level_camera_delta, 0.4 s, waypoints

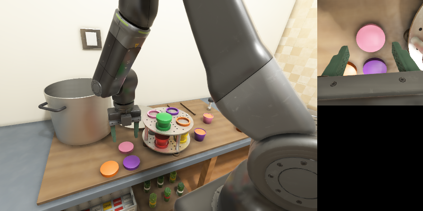R -104 376 465, 0 100 0, 93 0 38, 72. Base. Camera 451, 3 45 89, 100 -7 0

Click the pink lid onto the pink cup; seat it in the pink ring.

R502550500
